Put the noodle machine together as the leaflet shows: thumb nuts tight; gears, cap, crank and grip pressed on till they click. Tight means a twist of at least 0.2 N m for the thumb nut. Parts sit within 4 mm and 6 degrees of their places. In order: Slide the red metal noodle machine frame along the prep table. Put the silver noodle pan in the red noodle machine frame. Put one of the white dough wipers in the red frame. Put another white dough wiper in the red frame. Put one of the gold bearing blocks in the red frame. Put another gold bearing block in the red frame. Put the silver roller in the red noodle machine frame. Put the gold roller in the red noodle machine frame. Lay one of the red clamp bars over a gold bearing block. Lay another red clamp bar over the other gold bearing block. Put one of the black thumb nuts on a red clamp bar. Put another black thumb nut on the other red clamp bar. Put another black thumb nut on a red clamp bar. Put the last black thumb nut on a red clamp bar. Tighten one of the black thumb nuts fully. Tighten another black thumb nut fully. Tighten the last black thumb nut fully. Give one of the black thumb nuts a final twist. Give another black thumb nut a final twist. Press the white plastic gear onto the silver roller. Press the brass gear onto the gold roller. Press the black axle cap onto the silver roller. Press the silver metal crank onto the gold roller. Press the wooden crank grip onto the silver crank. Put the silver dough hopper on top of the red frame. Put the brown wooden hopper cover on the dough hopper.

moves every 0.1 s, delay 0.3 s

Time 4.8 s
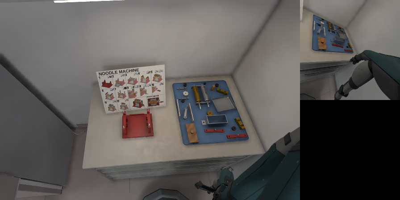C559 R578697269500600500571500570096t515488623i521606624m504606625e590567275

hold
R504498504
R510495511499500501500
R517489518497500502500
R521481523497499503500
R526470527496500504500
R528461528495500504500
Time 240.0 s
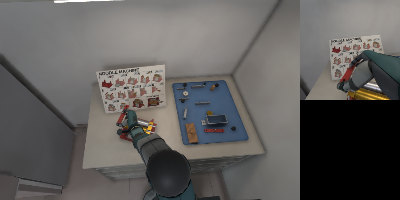C559 R467704350432566531531488594043t519507625i514583625m506545562e514600264

R505518491503499499500
R505522492503499499500
R503520496
R502513498
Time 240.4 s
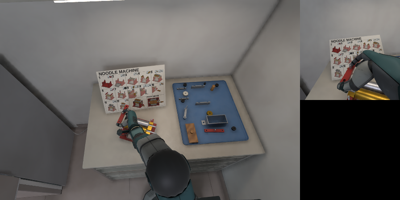C559 R467707348432566532531486594043t519507624i514583625m506545562e513601266

hold
hold
hold
R500505500500499499500
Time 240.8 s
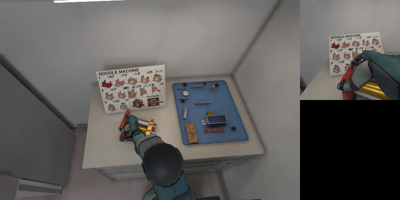C559 R468713347432566533530484594043t519507624i514583625m506545562e512605270

R499510500500499498500
R499512500500499498500
R500512500
R501512500
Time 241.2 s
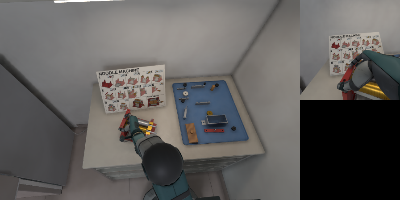C559 R469715347433567532530484594043t519507624i514583625m506545562e511606271

R501511500t499513499
R500506500
R500502500
hold
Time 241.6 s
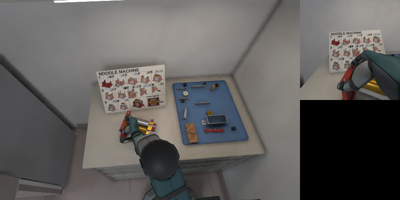C559 R468720347434568532529484594043t519507624i514583625m506545562e510610274

hold
Rt499507500i501493500
Rt500501500i499500500
Rt500498500i500502500
Rt500496500i500504500
R500501500t499494500i501508500m500499503
Rt498495500m500499506
R500500500t497499500i500504500
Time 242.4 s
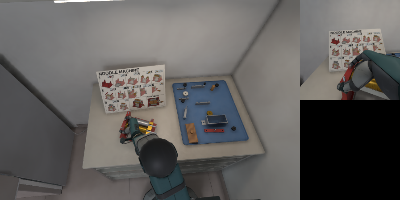C559 R468721347434567532529484594046t519505624i514585625m506545562e509610275

Ri501500500m500500506
R500495500m500500506
R500486500t499501500
R498479505m500500503
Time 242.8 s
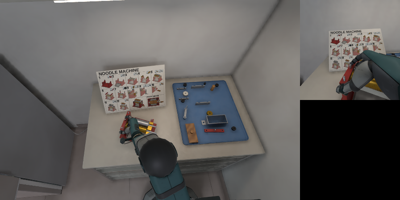C559 R468721347434567532529484594052t516501624i515592625m506544568e509610275

R493477513m500500502
R487484524
R483494533
R483503535500500500500
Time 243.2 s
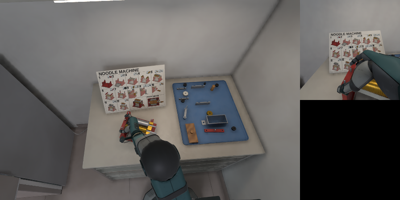C559 R468715348434567532529484594051t515501624i516591625m506544573e511606271

R485508530
R491508520501500500500
R496504509
R500501502
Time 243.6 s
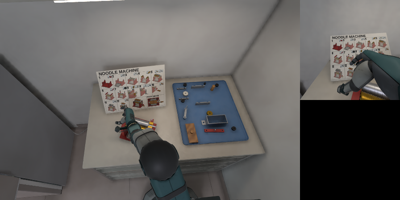C559 R460714362433567531528484595051t515501624i516591625m506544574e509611275

R501500500500500500500
hold
hold
B503500500
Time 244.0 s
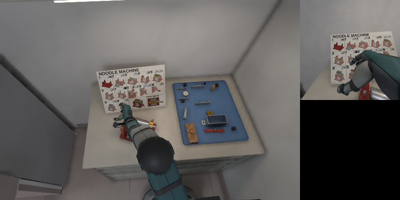C559 R459715365433567532528483595051t515501624i516591625m506544574e508613277

B510500500
B522500500
B534500501
B545500501
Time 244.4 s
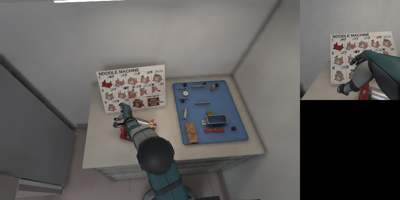C559 R458715365433567532528484595051t515501624i516591625m506544574e506613277

B554500501
B561500501
B565500501
B568500501
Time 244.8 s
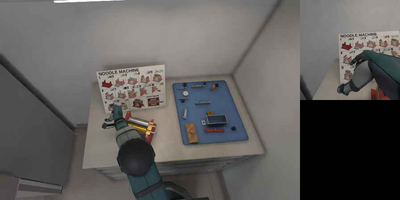C559 R440715363433567531528484595051t515501624i516591625m506544574e489613276

B569500501
B567500501
B563500501
B557500501
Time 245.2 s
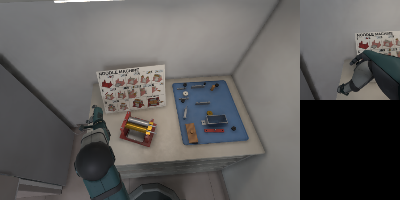C559 R412715361433567531528484595051t515501624i516591625m506544574e461613274

B549500501
B539500501
B528500501
B516500500
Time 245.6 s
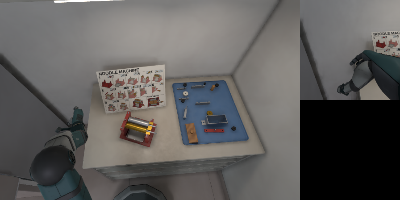C559 R387715359433567531528484595051t515501624i516591625m506544574e437613272

B505500498
B500500492
B499500483
B500500473
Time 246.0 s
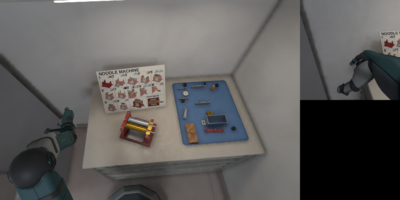C559 R380715359433567531528484595051t515501624i516591625m506544574e429613271

R500500500 B500500464
B500500455
B500500446
R500500500500500500500 B500500439
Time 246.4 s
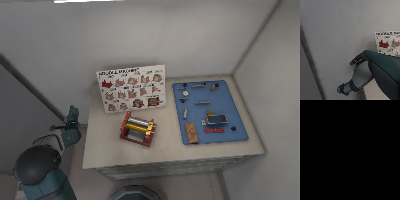C559 R390715365435567536534484593051t515501624i516591625m506544574e433613274

B500500433
R501500500 B500500427
B500500422
B500500418
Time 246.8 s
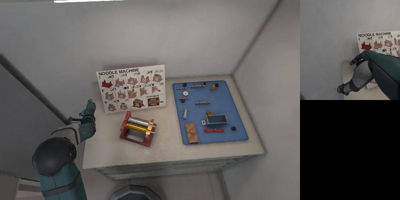C559 R417715376442567546549484585051t515501624i516591625m506544574e444613279

B500500417
R501500500 B500500415
B500500415
B500500415
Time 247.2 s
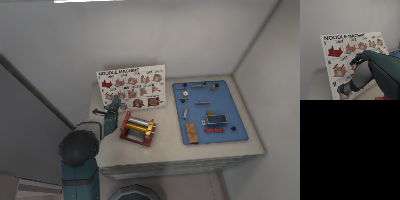C559 R457715384455567558568484572051t515501624i516591625m506544574e460613284

B500500418
B500500421
B500500425
R500500500 B500500430
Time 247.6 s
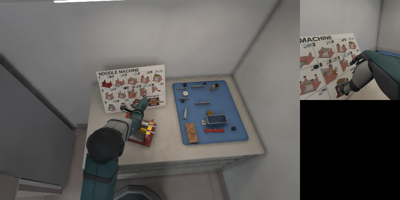C559 R499715382470567568583484553051t515501624i516591625m506544574e478613284

B500500436
B500500444
R500499500 B500500452
B500500460
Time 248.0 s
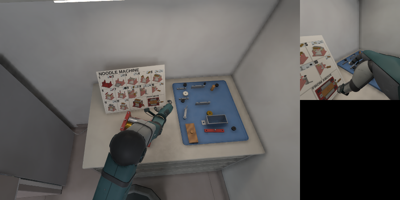C559 R533715373485567572592484535051t515501624i516591625m506544574e492613281

R499500500 B500500469
B500500479
R499500500 B500500489
hold
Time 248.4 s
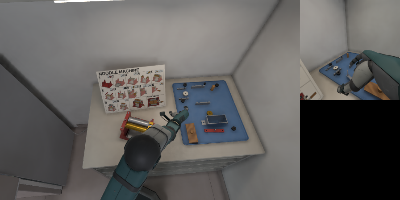C559 R552715364494567574596484523051t515501624i516591625m506544574e500613278

hold
R500500500
hold
hold
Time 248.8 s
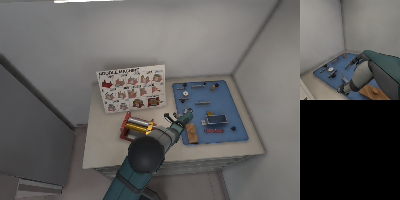C559 R554715363495567574596484522051t515501624i516591625m506544574e502613277

R509500499497501501500t500498500i500503500
R519501497494502503500
R530502494493504504500
R538503492493505504500
R548505489492506504500
R556507485491507505500
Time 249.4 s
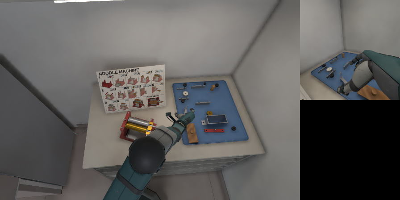C559 R561716362495572569597488520054t515500624i515594625m506544574e504613276

R562508481491508506500
R564510477492508506500
R564513474492508506500
R562515473492507506500
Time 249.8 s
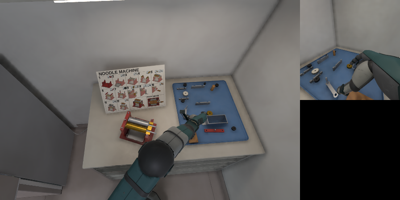C559 R583719356495579561599498511055t515499624i516594625m506544574e512619274

R555516475493506506500
R546518477494505506500
R536520482495504505500
R526522488496502504500
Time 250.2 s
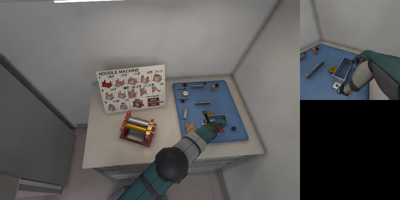C559 R605724348494585553600506502055t515499624i516594625m506544574e524631272

R515521495497501503500
R506517500
R501510501
hold
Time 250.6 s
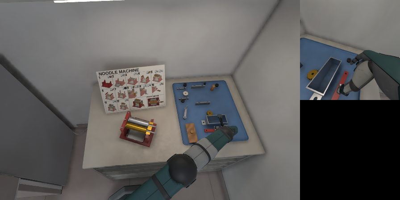C559 R618733342490588547599514496055t515499624i515594625m506544574e530644271

R500500499500500500500
R500500500
hold
R499501500
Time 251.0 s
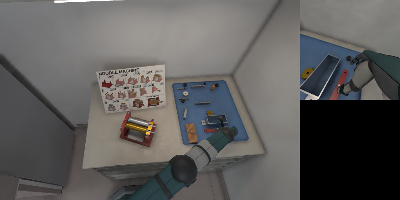C559 R619737342489588546599514496055t515499624i515594625m506544574e531647272

R499507502500499500500
R499514504
R498520505
R498521505
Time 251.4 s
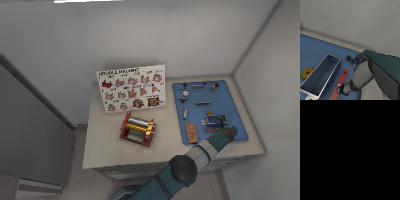C559 R619738342489588546599514496055t515499624i516594625m506544574e531648272

R498518504
R499513503
R500507502500500500500
hold
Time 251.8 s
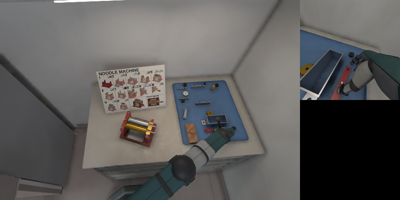C559 R618746344488588546599515497055t515499624i515594625m506544574e532654273

hold
Ri499501500
hold
R498503502i498502499
Rt500506500i498497499
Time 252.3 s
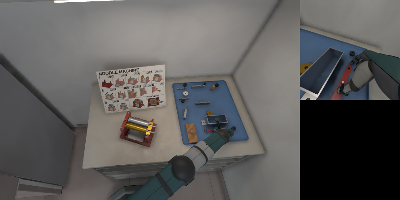C559 R618747344489588546599514497054t515499624i516593626m506544574e532656274

Ri499496499
Rt500506500i499494500
Rt500506500i500492500
R497502502t500501500i500492501
Ri500492500
Rt500501500i499497500
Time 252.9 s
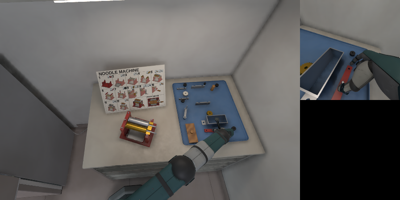C559 R618747345489588546599514497048t515505624i516591625m506544574e532656274

Rt500507500i500493500m500500499
Rt500513500i500489500m500500497
Rt501515500i501485500
Rm500500497
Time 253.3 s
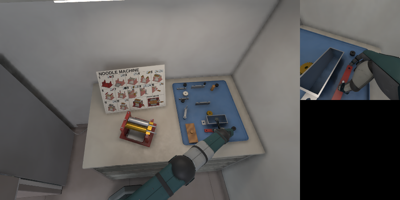C559 R618747345489588546599514497044t515506624i516586625m506544574e532656274

Rt501514499i500485499m500500497
Ri500485499m500500497
Rm500500497
hold
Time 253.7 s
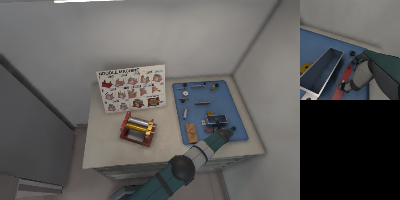C559 R618747345489588546599514497042t515508624i516585625m506544570e532656274

Rt502514499m500500497
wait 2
R499500501m500500497
R499498501
R499495501
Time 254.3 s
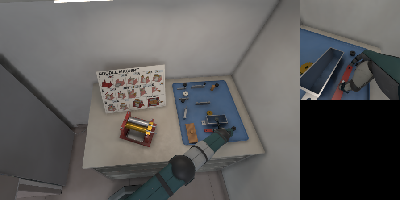C559 R618747345489588546599514497042t515508624i515585625m506544565e532656274

R499492501
R499490500
R499491500
R500493500
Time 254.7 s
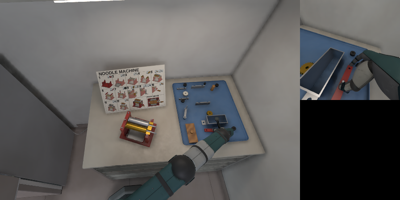C559 R618745345488588546599515497042t515508624i515585625m506544563e532654274

hold
hold
hold
hold
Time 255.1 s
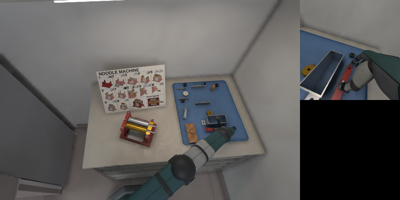C559 R618743345488588546599515497042t515508624i515585625m506544563e531652273

R499500500
R498500501
hold
R499499501
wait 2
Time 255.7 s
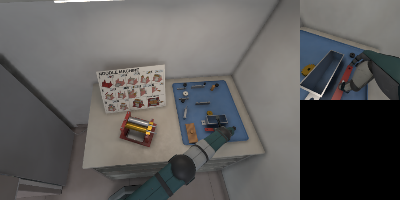C559 R617743345488588546599515497042t515508624i515585625m506544563e531652274

R494491497
R487483494500500500500
R477475492500499500500t500514499m500501500
R467473491500498501500
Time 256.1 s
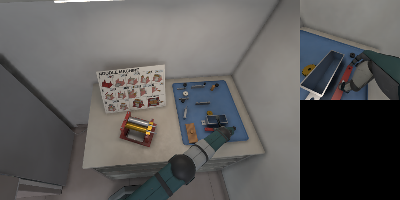C559 R617742345488588546599515497042t515508624i515585625m506544563e531651273

R455469490500497501500
R445466489500496501500
R438465489499495501500
R435466489499494501500
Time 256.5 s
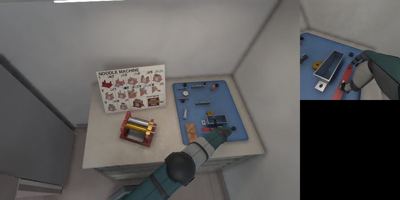C559 R604731341487588546599515499042t514508624i515585625m506545563e524631271

R434467490499494501500
R436468490500494501500
R441471491500494501500
R450475494499494501500
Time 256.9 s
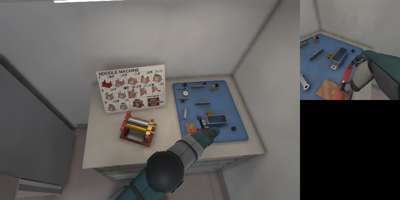C559 R579717335484588545599514506042t514508624i515585625m506545563e509608265

R464479502499495501500
R476484510499496501500
R487491509
R494496505500499501500
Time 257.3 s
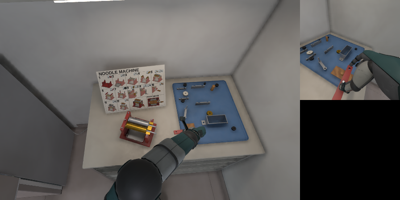C559 R559707332481588544598514514042t514508624i515585625m506545563e496596258

hold
hold
hold
B500500504
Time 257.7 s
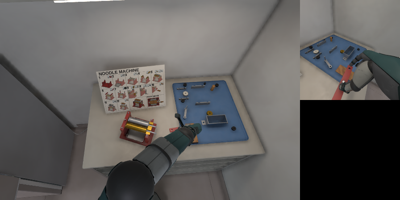C559 R555704334480588543598515516042t514508624i515585625m506545563e494595257

B500500512
B500500523
R499500501 B500500533
B500500542
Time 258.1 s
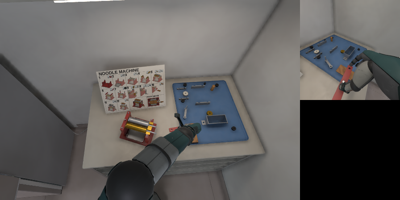C559 R554704335479588543597515517042t514508624i515585625m506545563e493595258

B500500550
R499499500 B500500557
B500500564
R499499500500499500500 B500500571
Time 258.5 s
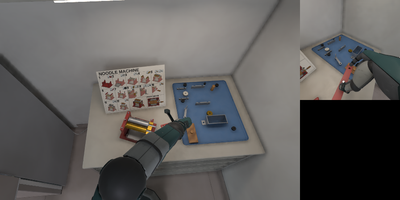C559 R539705344474588540595515528042t514508624i515585625m506545563e488595260

B500500576
B500500579
Rt502514499 B500500582
B500500585
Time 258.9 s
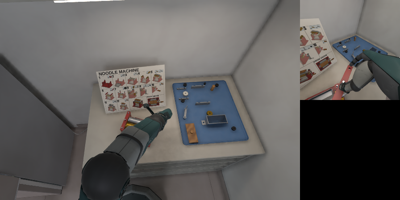C559 R511704355467588534587515547042t514508624i515585625m506545563e478595263

B500500586
R499499500 B500500585
B500500583
B500500581
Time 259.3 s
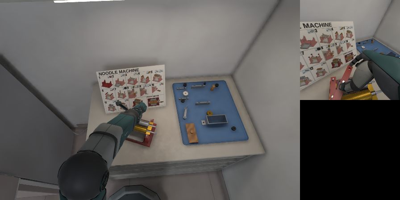C559 R471704361459588524571515569042t514508624i515585625m506545563e466595263

B500500578
B500500573
B500500567
R500500500 B500500560
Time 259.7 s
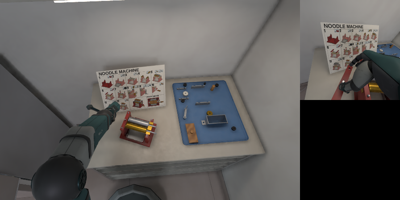C559 R441704358455588515556515582042t514508624i515585625m506545563e454595260

B500500553
B500500545
B500500536
R500499500 B500500527
